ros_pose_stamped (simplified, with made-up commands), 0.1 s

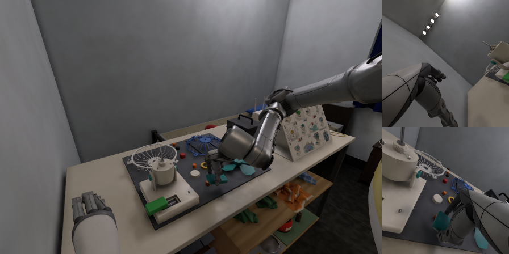R 499 -146 66, 0 1 -100, 84 -55 -1, 26, tips 14 20 134, 16 76 135, 7 49 67, -11 46 60. L 544 256 157, 81 -3 -59, -56 29 -78, 104, tips 9 10 133, 25 -112 135, 7 -113 135, -11 -113 131. Base. Camera 210 315 507, 60 -70 -39, -76 -65 -1
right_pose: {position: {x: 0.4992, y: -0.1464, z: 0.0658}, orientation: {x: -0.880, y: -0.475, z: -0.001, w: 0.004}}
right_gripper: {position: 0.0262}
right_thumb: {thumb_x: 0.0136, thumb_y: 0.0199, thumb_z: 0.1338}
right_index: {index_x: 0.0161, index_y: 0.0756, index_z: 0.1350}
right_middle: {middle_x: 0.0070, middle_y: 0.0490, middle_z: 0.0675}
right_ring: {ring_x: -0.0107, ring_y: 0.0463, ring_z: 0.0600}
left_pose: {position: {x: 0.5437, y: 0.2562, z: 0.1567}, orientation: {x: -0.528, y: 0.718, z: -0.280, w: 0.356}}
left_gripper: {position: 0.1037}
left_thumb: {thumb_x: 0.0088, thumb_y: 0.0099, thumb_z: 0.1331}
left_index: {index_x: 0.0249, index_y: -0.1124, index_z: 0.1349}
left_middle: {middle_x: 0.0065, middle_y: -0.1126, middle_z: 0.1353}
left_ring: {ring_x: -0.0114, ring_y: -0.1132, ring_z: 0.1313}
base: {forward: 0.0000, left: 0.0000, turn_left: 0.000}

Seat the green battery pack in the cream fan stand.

right_pose: {position: {x: 0.4922, y: -0.1872, z: 0.0521}, orientation: {x: -0.895, y: -0.446, z: 0.001, w: 0.000}}
right_gripper: {position: 0.0115}
right_thumb: {thumb_x: 0.0165, thumb_y: 0.0497, thumb_z: 0.1258}
right_index: {index_x: 0.0202, index_y: 0.0476, index_z: 0.1262}
right_middle: {middle_x: 0.0070, middle_y: 0.0482, middle_z: 0.0681}
right_ring: {ring_x: -0.0106, ring_y: 0.0456, ring_z: 0.0602}
left_pose: {position: {x: 0.5436, y: 0.2558, z: 0.1569}, orientation: {x: -0.528, y: 0.718, z: -0.280, w: 0.356}}
left_middle: {middle_x: 0.0065, middle_y: -0.1125, middle_z: 0.1353}
base: {forward: 0.0001, left: 0.0000, turn_left: 0.000}
